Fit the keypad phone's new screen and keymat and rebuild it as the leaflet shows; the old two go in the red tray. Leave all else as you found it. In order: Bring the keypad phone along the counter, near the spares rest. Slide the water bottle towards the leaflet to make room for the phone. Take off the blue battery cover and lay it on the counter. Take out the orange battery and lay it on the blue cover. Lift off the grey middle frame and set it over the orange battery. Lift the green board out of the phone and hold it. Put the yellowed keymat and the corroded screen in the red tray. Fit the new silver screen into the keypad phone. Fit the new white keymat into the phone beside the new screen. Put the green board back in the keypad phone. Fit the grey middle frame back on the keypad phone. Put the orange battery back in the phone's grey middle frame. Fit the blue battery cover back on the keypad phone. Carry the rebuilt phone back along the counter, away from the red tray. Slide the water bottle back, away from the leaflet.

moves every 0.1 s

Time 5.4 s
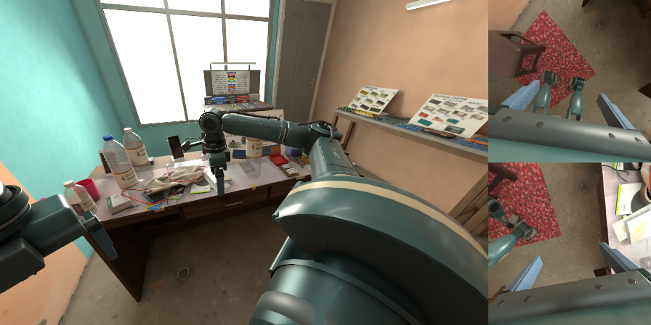C532 R484587359500600500475500597110e557542343 L436567278500600500565500576110e390522219 E450531

E632517
E618515
E591512
E555507
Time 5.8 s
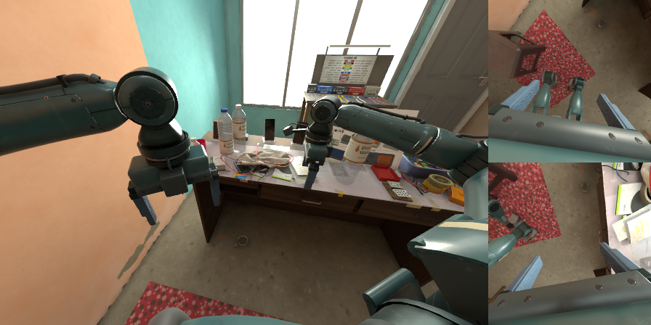C536 R554585348500600500527500596110e610541297 L471565302500600500594500533110e402520275 E481535

hold
hold
hold
hold
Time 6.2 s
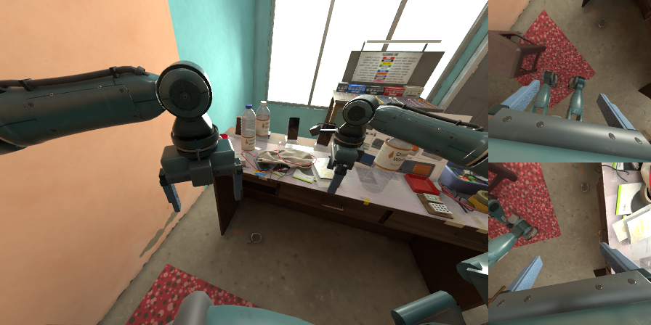C536 R565585343500600500536500593110e616540286 L479565304500600500597500524110e407520283 E486536

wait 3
B504499500
B512497500
B520495500
B528493500
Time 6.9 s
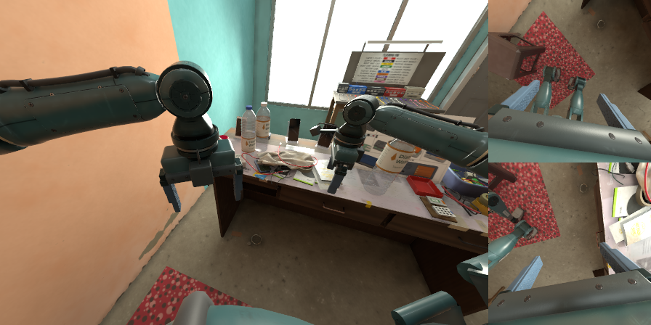C536 R565585343500600500536500593110e616540287 L479565304500600501597500524110e407520283 E486536

B536491501
B543489501
B549488500
B554487500
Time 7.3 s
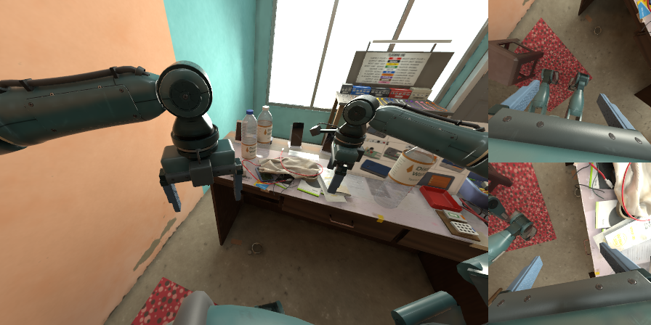C536 R565585343500600500536500593110e616540286 L479565304500600500597500524110e407520283 E486536

B559486501
B562485501
B565484501
B567483501
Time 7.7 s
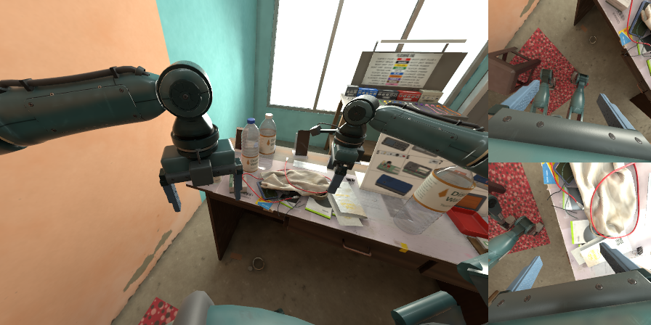C536 R565585343500600500536500593110e616540287 L479565304500600500597500524110e407520283 E486536

B567483500
B567483500
B565484501
B563485501
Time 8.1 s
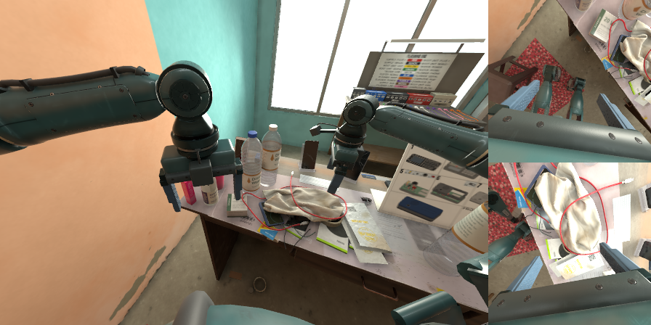C536 R565585343500600500536500593110e616540286 L479565304500600500597500524110e407520283 E486536

B559486501
B554486500
B549487500
B543489501
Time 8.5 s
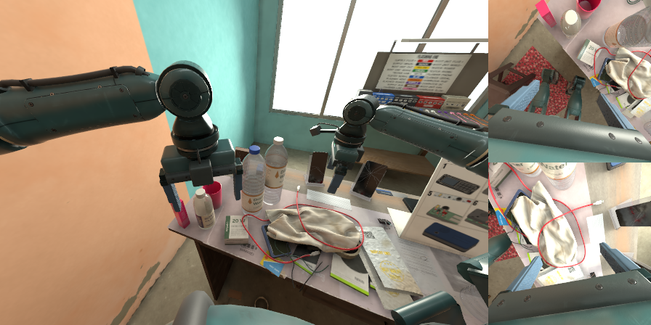C536 R565585343500600500536500593110e616540286 L479565304500600500597500524110e407519283 E486536

B537491501
B529493500
B521495500
B513497500
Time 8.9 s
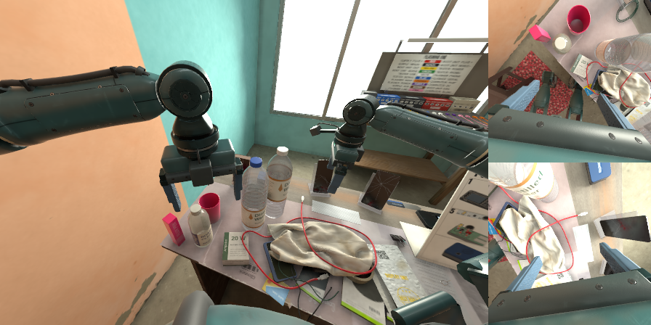C536 R565585343500600500536500593110e616540286 L479565304500600500597500524110e407519283 E486536

hold
hold
hold
hold
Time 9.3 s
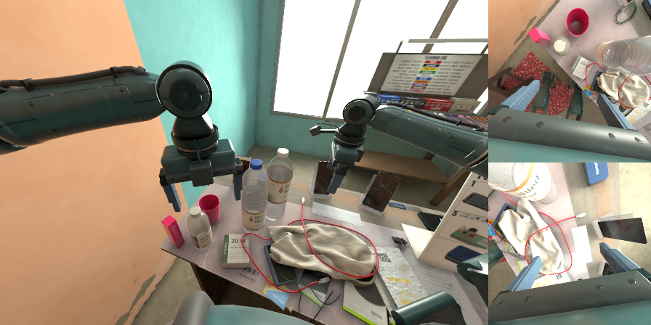C536 R565585343500600500536500593110e616540287 L479565304500600500597500524110e407520283 E486536

hold
hold
hold
R498501505500500500464
R496502512
